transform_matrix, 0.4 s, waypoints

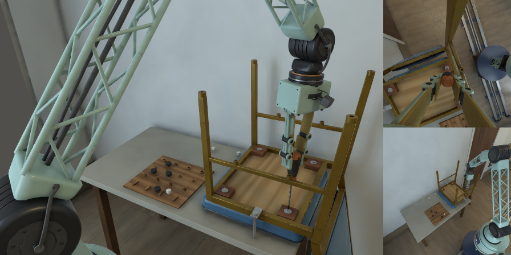R 258 -654 288, -3 8 -100, -24 97 8, 32. Base. Camera -447 -189 803, 87 -20 -44, -25 -97 -6
matrix: -0.970 -0.241 -0.034 0.258 -0.243 0.967 0.076 -0.654 0.015 0.082 -0.997 0.288; gripper: 0.032
base: 0.000 0.000 0.000

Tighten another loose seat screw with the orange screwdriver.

matrix: -0.617 -0.785 -0.056 0.256 -0.786 0.612 0.091 -0.652 -0.038 0.100 -0.994 0.288; gripper: 0.000
